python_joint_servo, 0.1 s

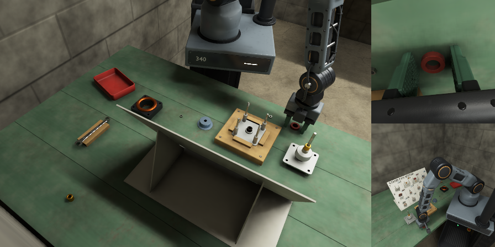R joints -47 49 113 0 17 71, 329 290 812, 0 0 -100, 41 91 0, 44. Torso joints 569. Base. Camera 967 16 1465, -66 -10 -74, -16 99 1
arm.servo_j([-0.823, 0.857, 1.980, -0.002, 0.300, 1.243])
arm.gripper.move(0.044)
torso.move(0.569)
base.move(0.000, 0.000, 0.000)

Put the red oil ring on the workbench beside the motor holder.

arm.servo_j([-0.822, 0.846, 1.988, -0.003, 0.302, 1.243])
